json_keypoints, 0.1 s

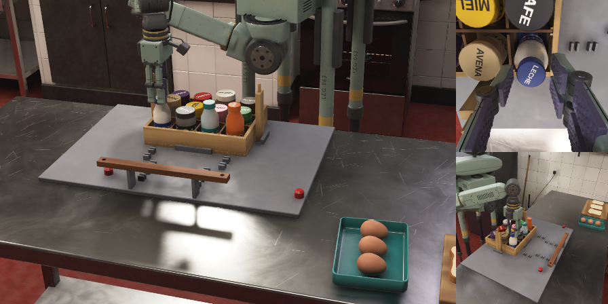R 613 -93 1028, 0 0 -100, 97 25 0, 40. Base. Camera 1924 971 1738, -74 -49 -47, -54 84 -3
{"arm": {"points": [612.9, -92.7, 1148.1, 584.1, -100.8, 1028.0, 642.5, -85.7, 1028.1]}, "base": [0.0, 0.0, 0.000]}

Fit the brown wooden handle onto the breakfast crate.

{"arm": {"points": [619.4, -88.7, 1173.1, 590.4, -96.7, 1053.1, 648.7, -81.5, 1053.1]}, "base": [-0.1, 0.0, 0.000]}
